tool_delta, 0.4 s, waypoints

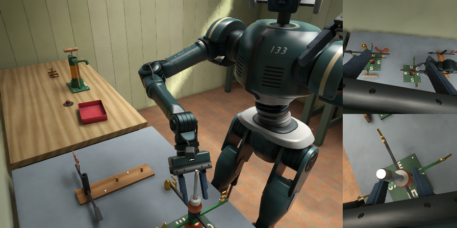R 64 576 532, 16 83 -53, -96 0 -29, 47. L 268 158 423, -71 63 -33, -39 4 92, 110. Base. Camera 761, 0 50 87, 100 0 0

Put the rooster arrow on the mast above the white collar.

R495500481 B500500500
